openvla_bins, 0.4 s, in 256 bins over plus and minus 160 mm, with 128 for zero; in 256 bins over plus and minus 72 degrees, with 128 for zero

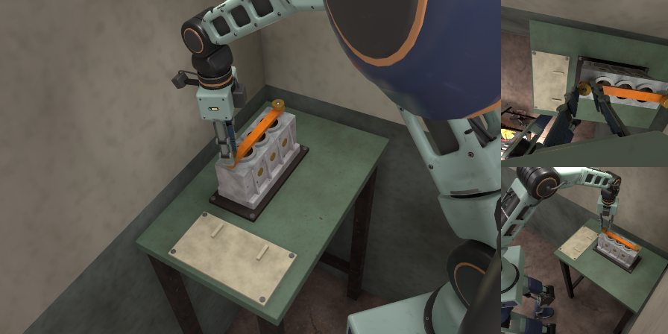R -45 -34 987, 10 70 71, 14 -71 69, 28. Base. Camera 1643, -10 -70 -71

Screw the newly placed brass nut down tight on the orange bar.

128 128 128 137 187 189 28 128 128 128
